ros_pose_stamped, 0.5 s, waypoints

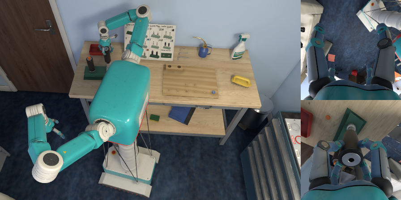R 289 -465 263, 1 0 -100, -1 100 0, 43, tips 0 -28 122, 27 0 122, 0 28 123, -29 0 123. L 291 308 392, 0 1 -100, 1 -100 -1, 126, tips 0 73 123, 73 0 123, 0 -73 123, -73 0 123. Base. Camera -327 734 1552, 12 -55 -83, -97 -26 3
right_pose: {position: {x: 0.2886, y: -0.4651, z: 0.2633}, orientation: {x: -0.005, y: 1.000, z: 0.002, w: 0.004}}
right_gripper: {position: 0.0428}
right_thumb: {thumb_x: 0.0000, thumb_y: -0.0280, thumb_z: 0.1221}
right_index: {index_x: 0.0272, index_y: 0.0000, index_z: 0.1221}
right_middle: {middle_x: 0.0000, middle_y: 0.0282, middle_z: 0.1225}
right_ring: {ring_x: -0.0288, ring_y: 0.0000, ring_z: 0.1228}
left_pose: {position: {x: 0.2908, y: 0.3077, z: 0.3917}, orientation: {x: -1.000, y: -0.005, z: -0.002, w: 0.003}}
left_gripper: {position: 0.1261}
left_thumb: {thumb_x: 0.0000, thumb_y: 0.0727, thumb_z: 0.1231}
left_index: {index_x: 0.0728, index_y: 0.0000, index_z: 0.1231}
left_middle: {middle_x: 0.0000, middle_y: -0.0728, middle_z: 0.1231}
left_ring: {ring_x: -0.0728, ring_y: 0.0000, ring_z: 0.1231}
base: {forward: 0.0000, left: 0.0000, turn_left: 0.000}

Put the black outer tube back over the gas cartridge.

right_pose: {position: {x: 0.2879, y: -0.4646, z: 0.1810}, orientation: {x: -0.005, y: 1.000, z: 0.002, w: 0.004}}
right_gripper: {position: 0.0278}
right_thumb: {thumb_x: 0.0000, thumb_y: -0.0150, thumb_z: 0.1169}
right_index: {index_x: 0.0084, index_y: 0.0000, index_z: 0.1137}
right_middle: {middle_x: 0.0000, middle_y: 0.0073, middle_z: 0.1140}
right_ring: {ring_x: -0.0068, ring_y: 0.0000, ring_z: 0.1135}
left_pose: {position: {x: 0.2910, y: 0.3077, z: 0.3916}, orientation: {x: -1.000, y: -0.005, z: -0.002, w: 0.003}}
base: {forward: 0.0001, left: 0.0000, turn_left: 0.000}
